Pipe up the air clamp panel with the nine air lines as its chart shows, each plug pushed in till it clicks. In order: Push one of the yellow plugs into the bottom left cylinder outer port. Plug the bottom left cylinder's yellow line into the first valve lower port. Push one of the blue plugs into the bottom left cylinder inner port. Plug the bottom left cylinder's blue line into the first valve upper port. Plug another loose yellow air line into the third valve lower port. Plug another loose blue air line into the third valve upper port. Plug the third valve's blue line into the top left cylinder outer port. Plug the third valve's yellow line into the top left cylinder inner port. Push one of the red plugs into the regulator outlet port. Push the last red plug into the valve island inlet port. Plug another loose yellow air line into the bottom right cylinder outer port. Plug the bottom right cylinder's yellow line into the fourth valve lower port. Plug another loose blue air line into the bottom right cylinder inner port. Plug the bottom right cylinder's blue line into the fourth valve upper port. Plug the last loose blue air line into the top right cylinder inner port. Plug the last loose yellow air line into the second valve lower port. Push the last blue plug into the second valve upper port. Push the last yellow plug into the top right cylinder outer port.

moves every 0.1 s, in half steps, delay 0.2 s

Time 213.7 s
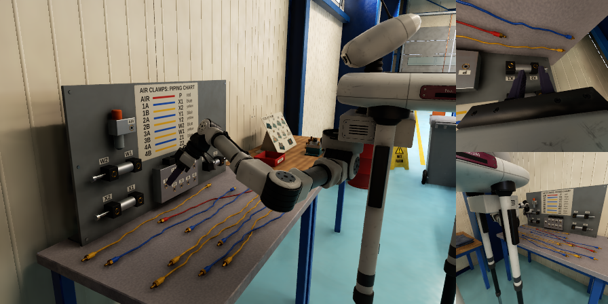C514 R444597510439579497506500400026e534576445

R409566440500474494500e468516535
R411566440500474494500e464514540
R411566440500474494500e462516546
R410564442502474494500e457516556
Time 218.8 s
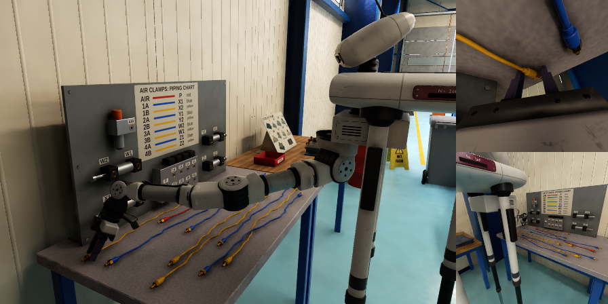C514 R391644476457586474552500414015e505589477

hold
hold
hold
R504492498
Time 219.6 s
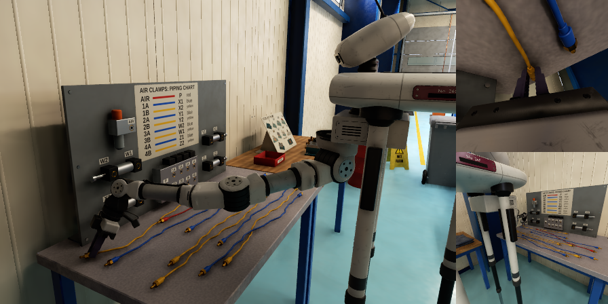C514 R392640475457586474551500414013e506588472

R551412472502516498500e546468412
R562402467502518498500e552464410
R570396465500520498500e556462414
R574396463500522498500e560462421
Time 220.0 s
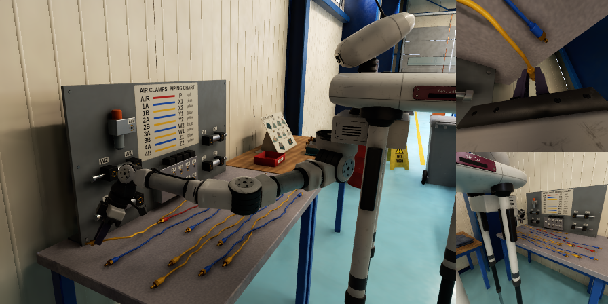C514 R404620469454586480539500408013e515583455

R576398463502522498500e561466429
R576398461502520498500e561466437
R578398461502520498500
R582400464500520498500
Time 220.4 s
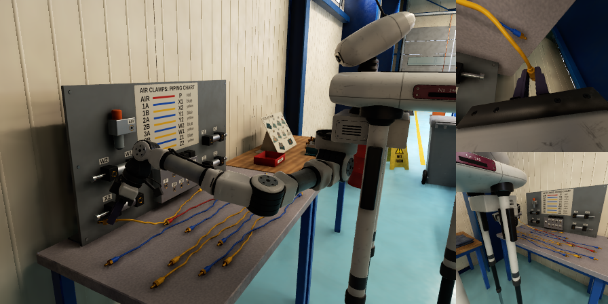C514 R418601462451586487527500404013e527575440

R584400464500522498500e564462453
R586404466502522498500e566462457
R590406468502522498500e568466461
R597414474502520498500
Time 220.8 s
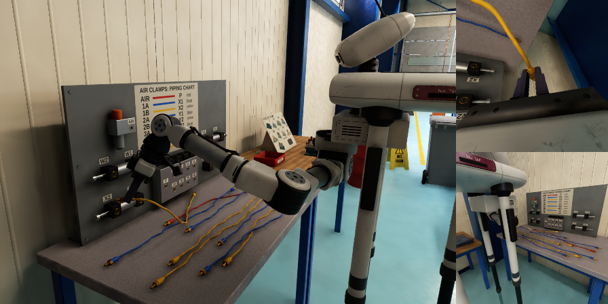C514 R435581454450586494512500401013e540568430

R601428488500522498500
R577480527500522500500
R541538566502522500500e519532489
R498580586502522498500e490546502
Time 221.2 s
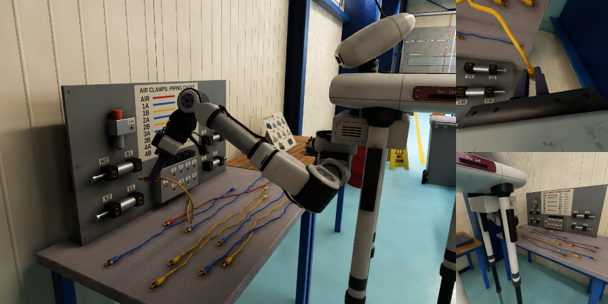C514 R455569455449586502496499400013e553567424

R470594589500522498500e467546513
R452596588500522498500
R444594584500522500500
R438590581500522500500
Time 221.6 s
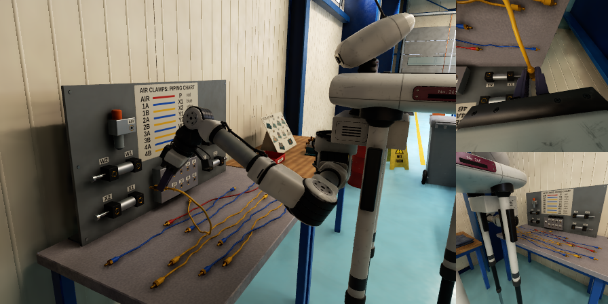C514 R450586471451587508482500402013e547576426

R436588579500522500500e446540538
R430584579500520500500e440532545
R426582579500520502500e442532549
R421576577500520502500e437528557
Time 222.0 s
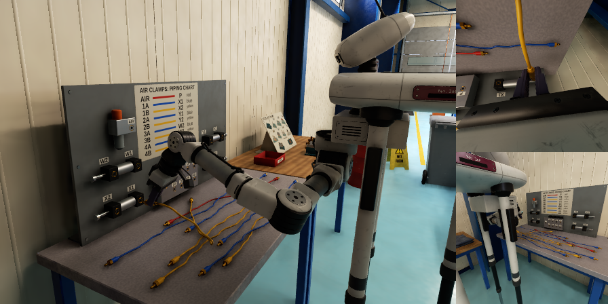C514 R437604487454587516468500405013e535584434

R419568570500520502500e437522563
R423554559500516502500e439510563
R432538547500512502500
R451522532500508502500
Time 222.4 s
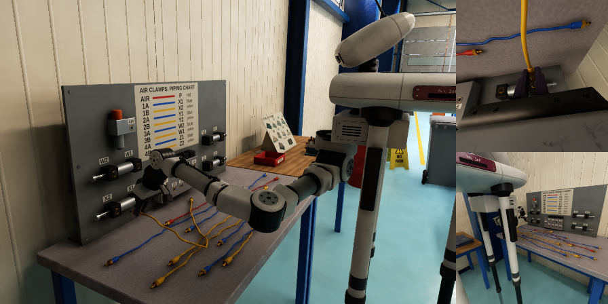C514 R419619503456587523454500411013e522589447

R467512519
R484502507
R494500504
hold
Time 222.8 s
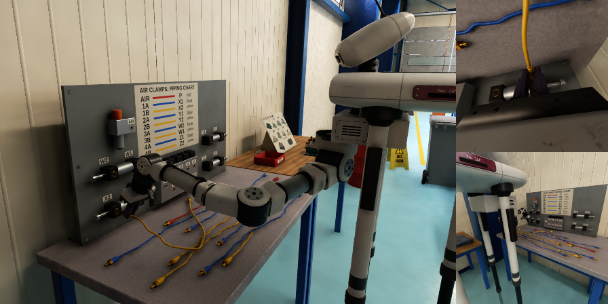C514 R413622507456587524452500412013e517589453

hold
R500500498
hold
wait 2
R492496506
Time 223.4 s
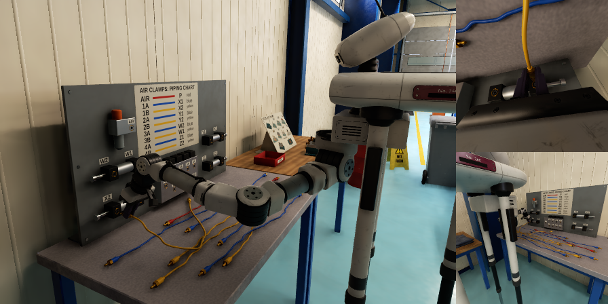C514 R413622506456587524452500412013e517589453

R483494511502500498500
R477494515
R475498515500500500500
R475500513
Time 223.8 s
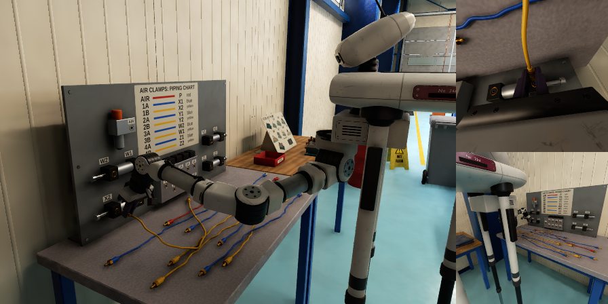C514 R410621508457587525452501412013e515588457

R477500511500500502500
R480500509502498504500
R480500509
R480500509502498506500
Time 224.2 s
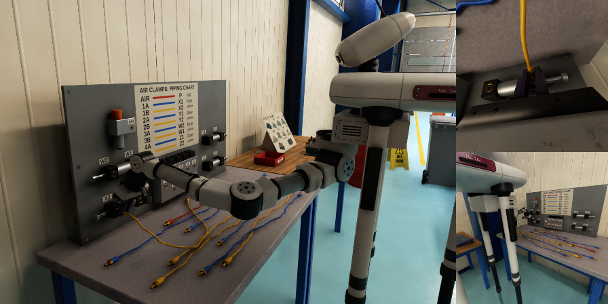C514 R406621510457587525451501413013e512587461

R480502509
R484502507502500506500
hold
hold
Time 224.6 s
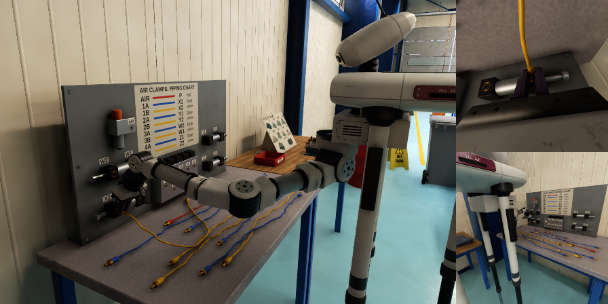C514 R405621511457587525452501412013e511587462

hold
R490502504
R496502500e509502486
R500502498e509500484
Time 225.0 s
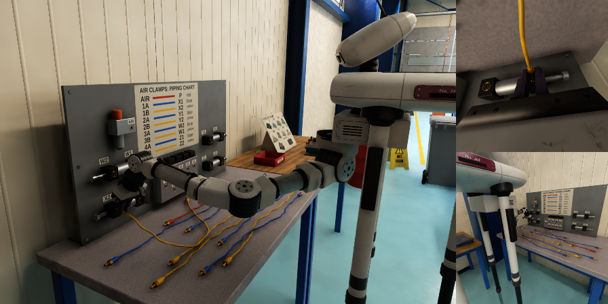C514 R405621511457587525452501413013e511587462

R502500498
R502500498
hold
hold
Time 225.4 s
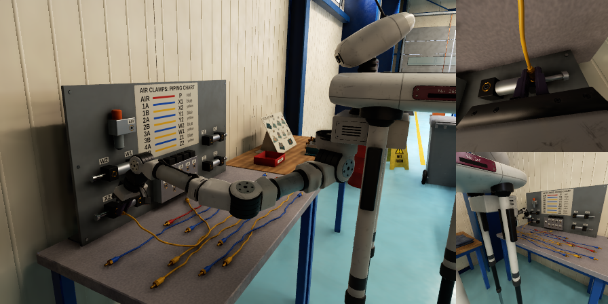C514 R405621511455585525452500412013e512587460

R502500498500500500513
hold
hold
hold
hold
